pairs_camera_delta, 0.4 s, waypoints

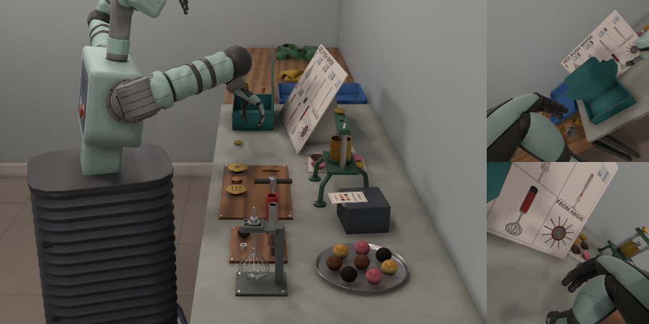R 30 -134 2240, 1 92 39, 85 19 -49, 38, tips 12 14 104, 18 65 105, 3 65 105. L -248 -521 2375, 0 92 39, -96 11 -25, 81, tips 13 10 103, 18 -89 104, 3 -90 105. Base. Camera 827, -1 -92 -39

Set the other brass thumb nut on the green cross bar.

R: position x=-46 y=+45 z=+41 rotation rx=-0.1 ry=-0.5 rz=-0.1 grip=-1 thumb thumb_x=+0 thumb_y=+0 thumb_z=+0 index index_x=+0 index_y=+0 index_z=+0 middle middle_x=+0 middle_y=+0 middle_z=+0 | L: position x=+0 y=+0 z=+0 | base forward=+0 left=+0 turn_left=+0.0
